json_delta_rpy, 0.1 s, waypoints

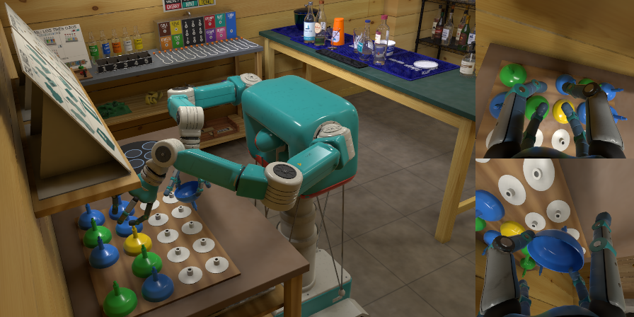R 480 126 155, 23 26 -94, -35 92 17, 76, tips 0 -47 123, 81 0 120, 0 42 123, -81 0 120. L 688 210 192, 63 -12 -76, 62 -50 60, 36, tips 0 24 123, 25 0 123, 0 -25 123, -25 0 123. Base. Camera 803 1174 871, -37 -79 -49, -89 45 -5

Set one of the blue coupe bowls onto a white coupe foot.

{"right": {"position": {"x": -1.0, "y": 3.8, "z": -15.5}, "rotation": {"roll": -4.1, "pitch": -8.9, "yaw": 2.9}, "grip": 0.48, "thumb": {"thumb_x": 0.0, "thumb_y": 9.5, "thumb_z": -0.7}, "index": {"index_x": 4.6, "index_y": 0.0, "index_z": -3.1}, "middle": {"middle_x": 0.0, "middle_y": -14.5, "middle_z": -3.0}, "ring": {"ring_x": -4.6, "ring_y": 0.0, "ring_z": -3.1}}, "left": {"position": {"x": 29.4, "y": 12.0, "z": -3.0}, "rotation": {"roll": 10.4, "pitch": -3.7, "yaw": -10.5}, "thumb": {"thumb_x": 0.0, "thumb_y": 0.1, "thumb_z": 0.0}, "index": {"index_x": 0.1, "index_y": 0.0, "index_z": 0.0}, "middle": {"middle_x": 0.0, "middle_y": -0.1, "middle_z": 0.0}, "ring": {"ring_x": 0.2, "ring_y": 0.0, "ring_z": 0.0}}, "base": {"forward": -0.9, "left": 0.0, "turn_left": 0.0}}
